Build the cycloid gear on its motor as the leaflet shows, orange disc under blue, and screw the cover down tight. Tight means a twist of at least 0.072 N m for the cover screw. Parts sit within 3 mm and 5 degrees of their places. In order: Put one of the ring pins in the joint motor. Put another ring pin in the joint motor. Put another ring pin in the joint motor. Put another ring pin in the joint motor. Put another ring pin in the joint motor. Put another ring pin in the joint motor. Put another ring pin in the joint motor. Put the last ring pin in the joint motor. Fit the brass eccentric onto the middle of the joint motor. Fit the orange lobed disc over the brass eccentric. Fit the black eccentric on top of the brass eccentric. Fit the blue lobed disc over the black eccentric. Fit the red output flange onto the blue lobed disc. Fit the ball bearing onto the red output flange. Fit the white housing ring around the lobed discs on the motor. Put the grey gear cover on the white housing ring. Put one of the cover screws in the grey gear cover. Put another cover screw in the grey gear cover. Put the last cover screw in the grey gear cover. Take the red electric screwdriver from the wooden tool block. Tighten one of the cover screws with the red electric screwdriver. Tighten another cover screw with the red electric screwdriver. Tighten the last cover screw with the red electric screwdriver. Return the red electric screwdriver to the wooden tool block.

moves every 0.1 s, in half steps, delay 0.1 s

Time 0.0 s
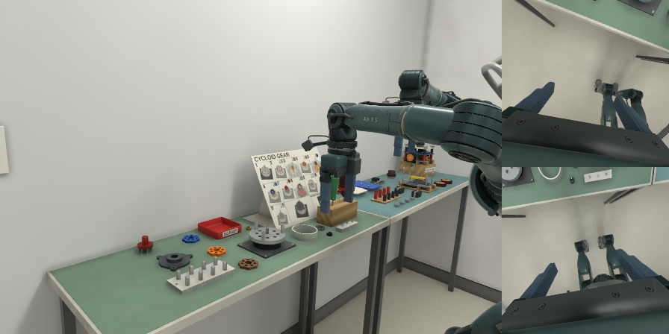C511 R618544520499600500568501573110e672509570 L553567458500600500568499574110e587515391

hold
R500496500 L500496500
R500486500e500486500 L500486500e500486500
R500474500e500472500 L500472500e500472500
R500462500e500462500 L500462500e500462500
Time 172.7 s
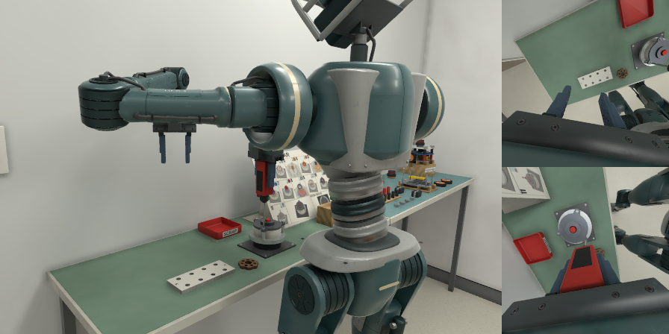C511 R511571520500600501564500423042e573510561 L450548489500600500599500514052e431508418

hold
R500516500
hold
R500516500
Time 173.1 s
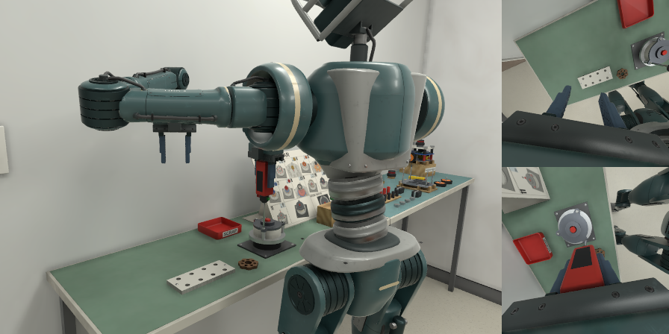C511 R511571520500600501564500423042e573511561 L450548489500600500599500514052e431508418

R500518500
hold
hold
hold
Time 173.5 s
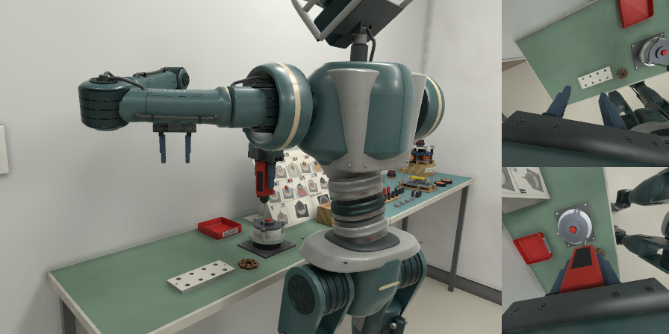C511 R511572520500600501564500423042e574511561 L450548489500600500599500514052e431508418

hold
hold
R500518500
hold
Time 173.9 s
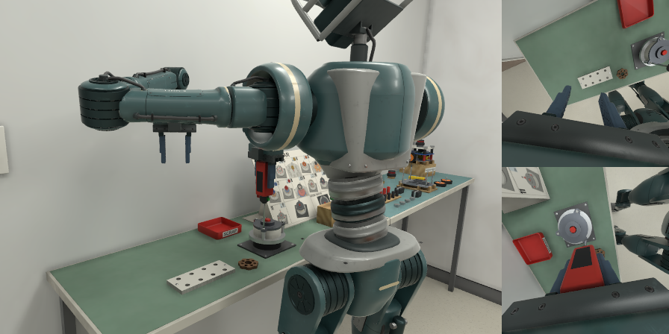C511 R511572520500600501564500423042e574511561 L450548489500600500599500514052e431508418

hold
hold
hold
hold
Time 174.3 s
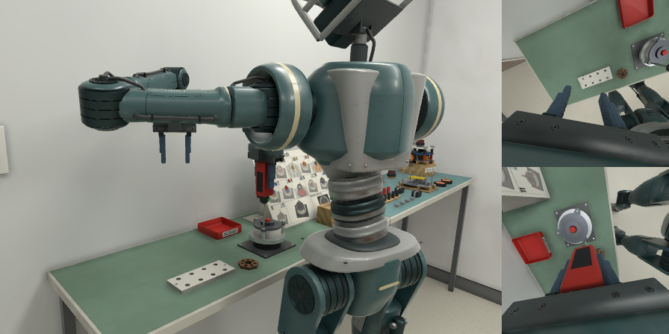C511 R511572520500600500566500425042e574511561 L450548489500600500599500514052e431508418

hold
hold
hold
R500506500
R500498500
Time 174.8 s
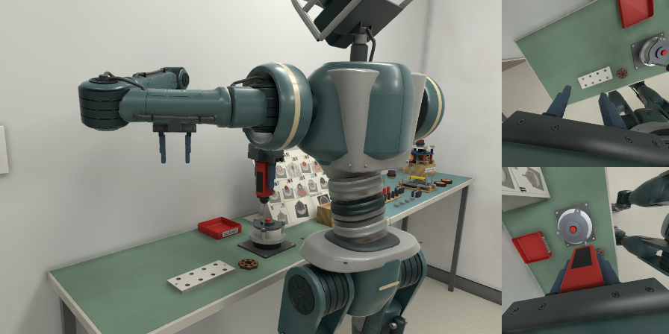C511 R511572520500600501566500425042e574511561 L450548489500600500599500514052e431508418

R500492500498502501500
R500486500498500501500
R501470502500500500500
R504452505
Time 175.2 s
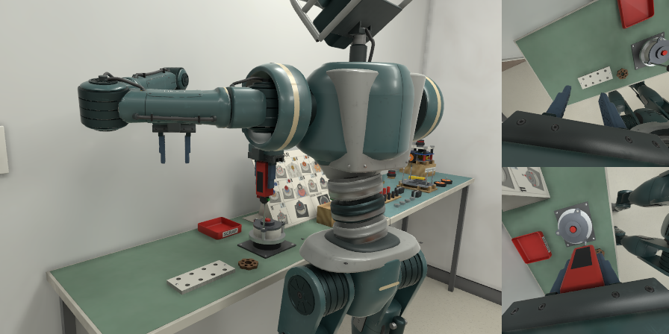C511 R511572520500600500566500425042e574510562 L449548489500600500599500514052e431508418

R527458522
R547474542500502500500
R560486557
R563494557499502498500
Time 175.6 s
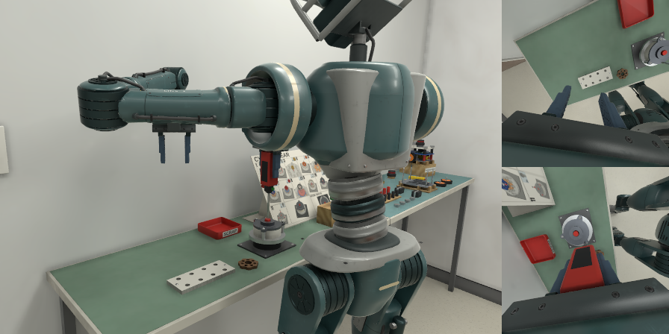C511 R516564525500600500565500424042e581507564 L449548489500600500599500514052e431508418

R552506545e566494515
R537514531e548500509 Le502496499
R520520517
R505520506
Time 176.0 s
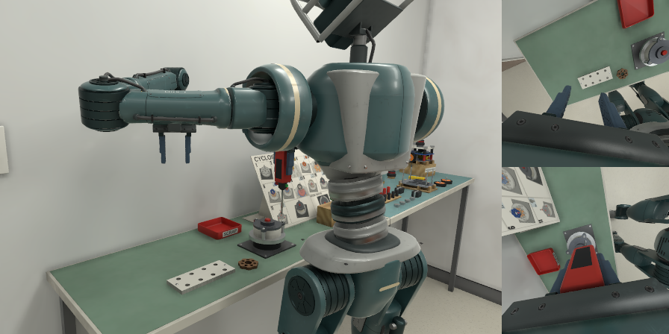C511 R528565535500600500565500424042e595506568 L450548489500600500599500514052e431508418

hold
R499502498
hold
hold
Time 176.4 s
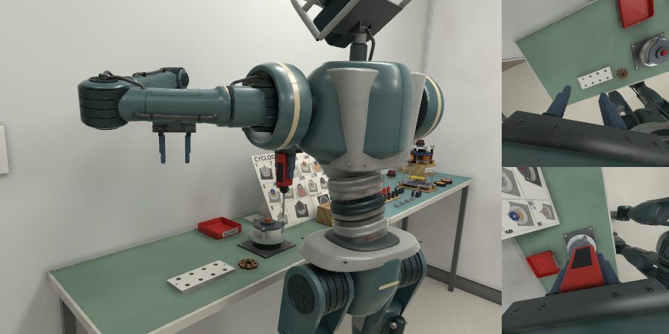C511 R528568535500600500565500424042e596508568 L449548489500600500599500514052e431507417

hold
R500506503
R500514503
R501518502500502500500
R500516500
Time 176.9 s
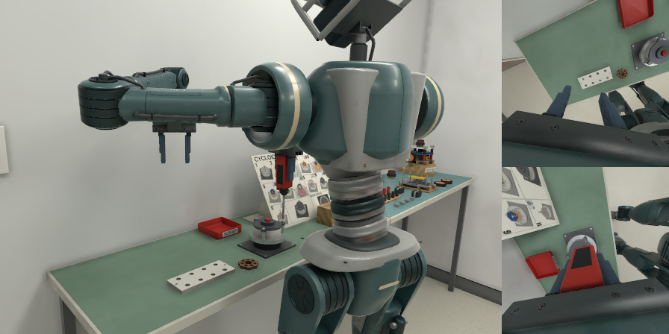C511 R528570536500600500565500424042e596509568 L449548489500600500599500514052e431507417

R500512500
R500516500
hold
hold
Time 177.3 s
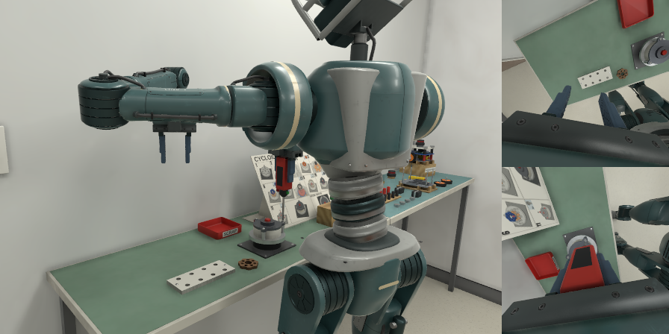C511 R528571536500600500564500423042e596510568 L450548489500600500599500514052e431507417

R501518502
hold
hold
hold
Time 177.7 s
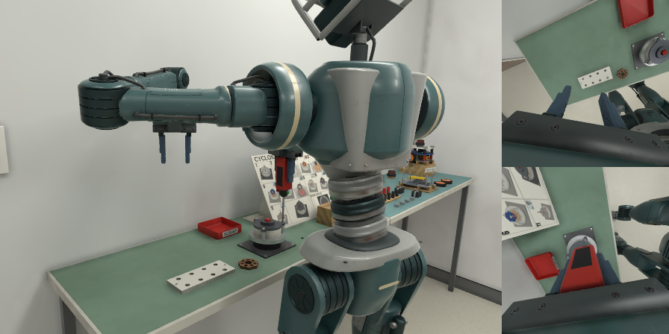C511 R528571536500600500564500423042e596510568 L450548489500600500599500514052e431507417

hold
hold
R503518500
hold
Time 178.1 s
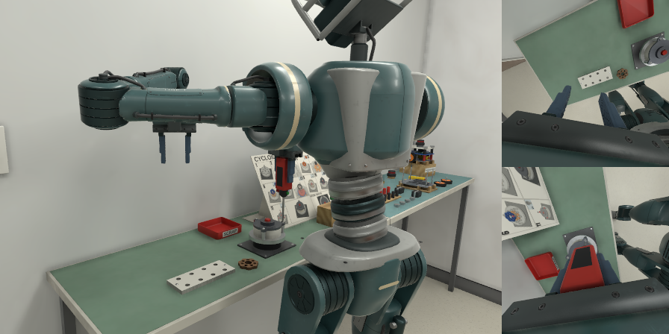C511 R528571536500600500564500423042e596510568 L450548489500600500599500514052e431507417

hold
R501518502500500500500
hold
hold
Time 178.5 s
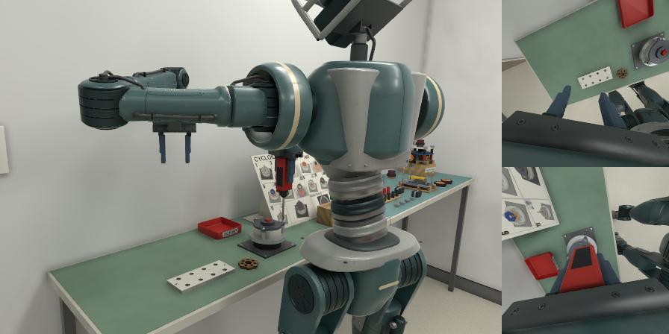C511 R528571536500600500564500423042e596510568 L450548489500600500599500514052e431507417

R500518500
hold
hold
R501518502
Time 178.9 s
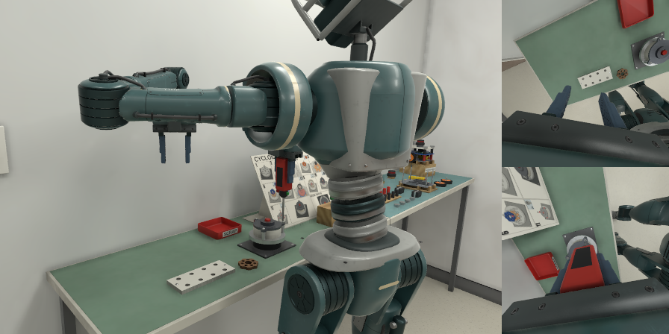C511 R528572536500600500564500423042e596510568 L450548489500600500599500514052e431507417

hold
R501518502
hold
hold
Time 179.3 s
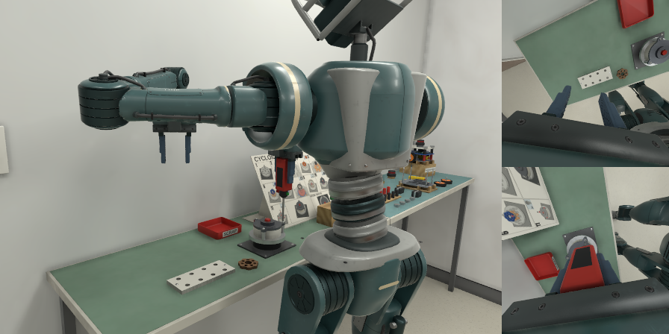C511 R528572536500600500564500423042e596510568 L450548489500600500599500514052e431507417

R501518502
hold
hold
hold
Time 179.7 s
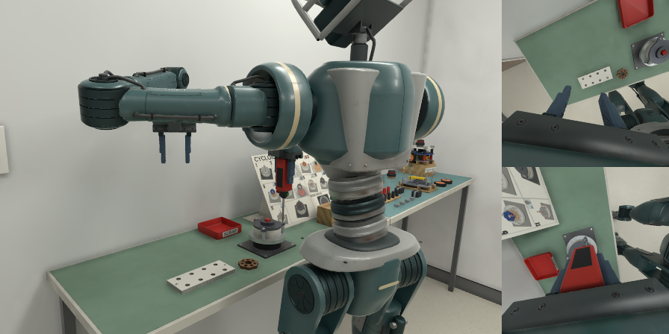C511 R528572536500600500565500424042e596510568 L450548489500600500599500514052e431507417

hold
hold
hold
hold
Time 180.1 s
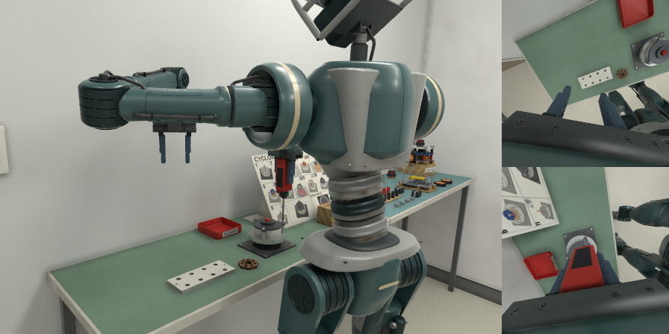C511 R528572536500600500566500425042e596510568 L450548489500600500599500514052e431507417

hold
hold
R500506500
R500498500
R500492500500502500500
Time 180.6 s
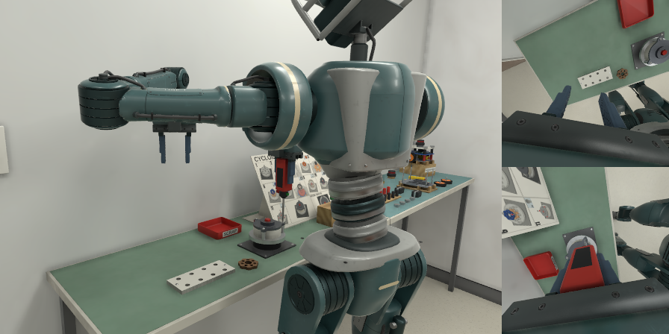C511 R528572536500600500566500425042e596510568 L450548489500600500599500514052e431507417

R500484500500498500500
R500462500
R505438503
R533438517
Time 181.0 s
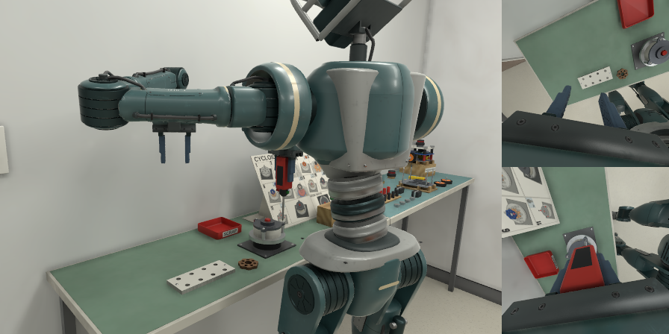C511 R528569536500600500566500425042e596509568 L449548489500600500599500514052e431507417

R562446531
R585464543
R594480548
R597488548
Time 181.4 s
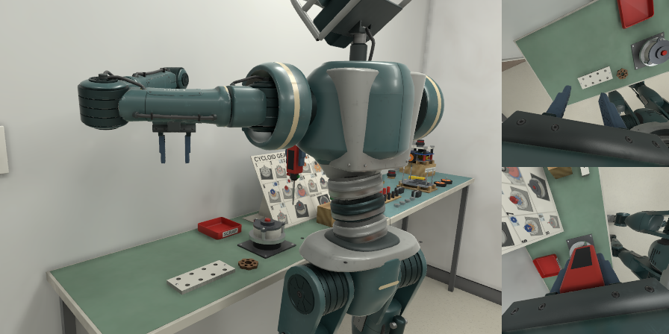C511 R542557543500600500566500425042e617503568 L450548489500600500599500514052e431507417

R597490551e617494473
R597490551
R600490551
R599492550
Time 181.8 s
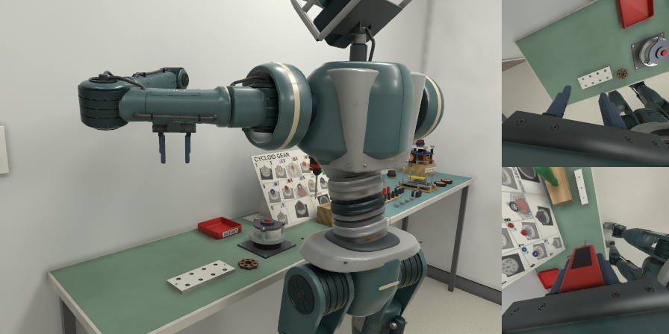C511 R561555553500600500566500425042e636503563 L449548489500600500599500514052e431507417

R595492552500498500500
R592496561
R587500567
R575506578
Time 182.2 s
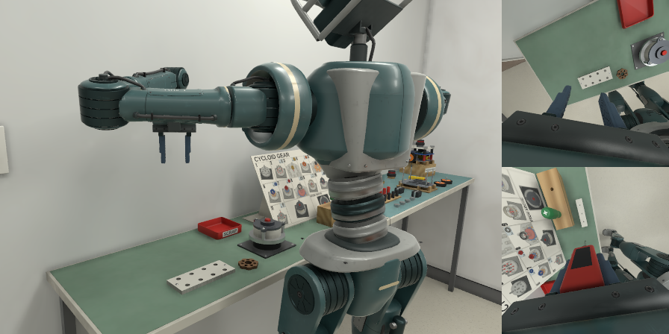C511 R584554567499600500567500426042e659506548 L450548489500600500599500514052e431507417

R563512588
R546520595
R531524603
R518528606e467500529
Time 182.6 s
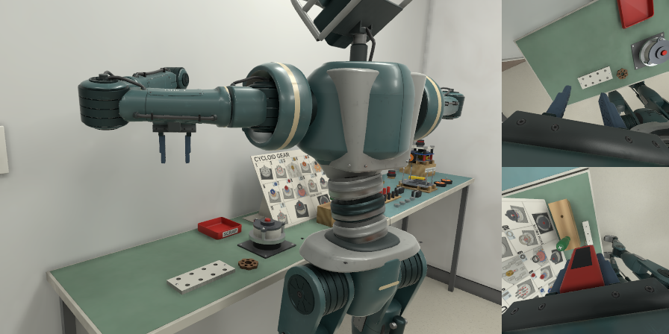C511 R597558586499600500567500426042e661508547 L450548489500600500599500514052e431507417

R512534603e459498533
R509540587
R507546566
R502544536
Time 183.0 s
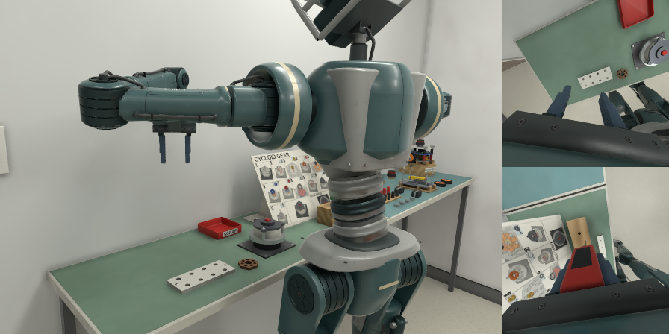C511 R600564604500600499567500426042e655508552 L449548489500600500599500514052e431507417

R498534513
R496518501
R496504498
hold
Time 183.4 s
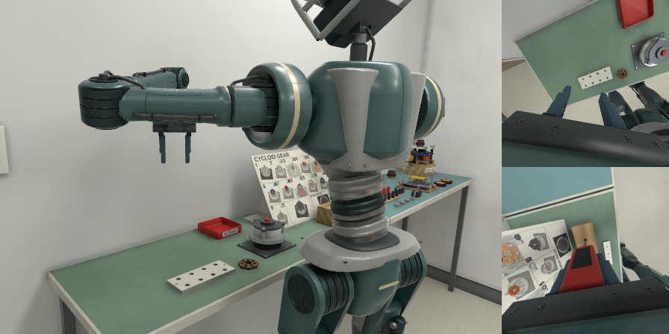C511 R601572609500600500567500426042e652510554 L450548489500600500599500514052e431507417

hold
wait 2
R501508502500502500500
R501520502500504500500
R501530502
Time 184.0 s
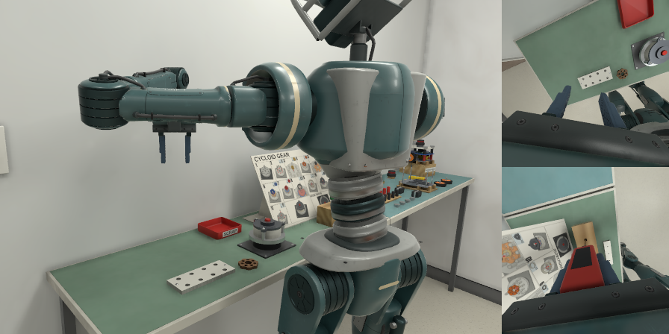C511 R601573609500600500567500425042e652510554 L449548489500600500599500514052e431507417

R500532500
R500538500
R500544500500500500500
R500544500
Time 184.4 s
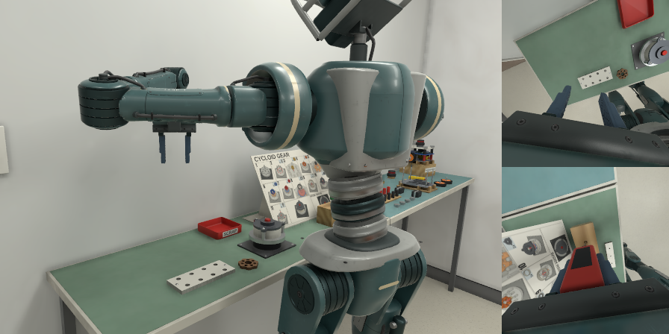C511 R601580609500600500566500425042e651512555 L449548489500600500599500514052e431507417

R499540498
R499528498
R500518500
hold
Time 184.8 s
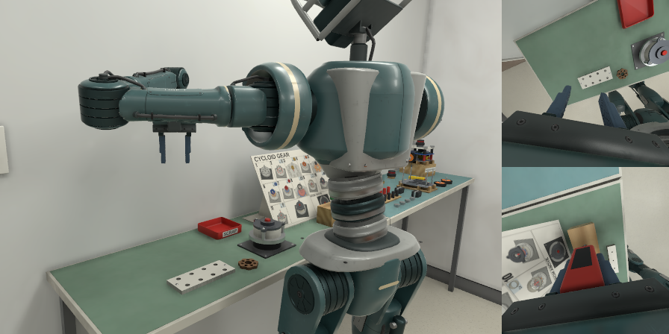C511 R601589609500600500566500425042e650515555 L450548489500600500599500514052e431507417

hold
hold
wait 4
R499498498500500500518
hold
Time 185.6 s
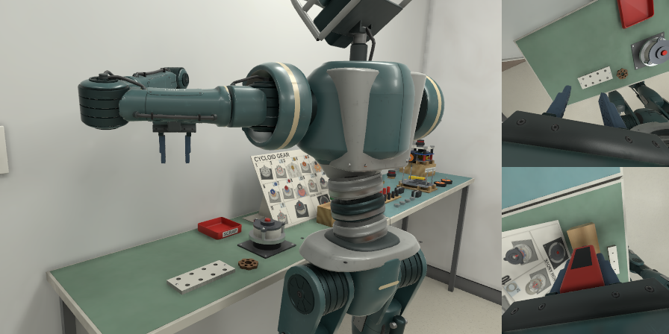C511 R601590609500600500566500425042e650515555 L450548489500600500599500514052e431507417

hold
R500502500
hold
hold
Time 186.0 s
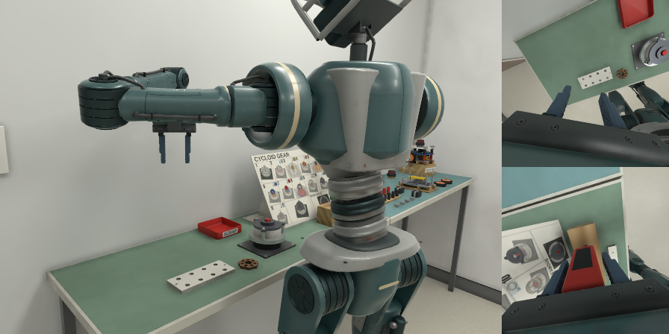C511 R601590609500600500566500425060e650515555 L449548489500600500599500514052e431507417

R500488500
R500468500
R500452500
R500444500
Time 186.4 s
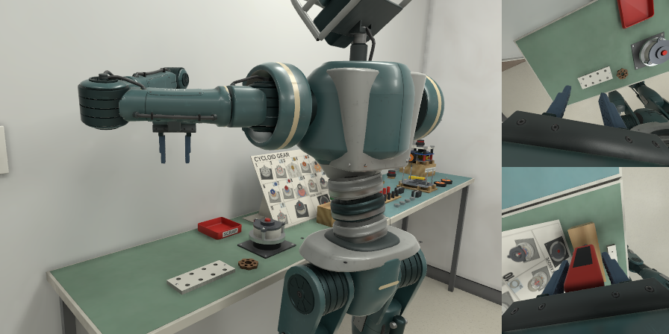C511 R601587609500600500566500425060e650515555 L449548489500600500599500514052e431507417

R500442500
R500442500
R500442500500496500500
R502442499500488500500e504478499
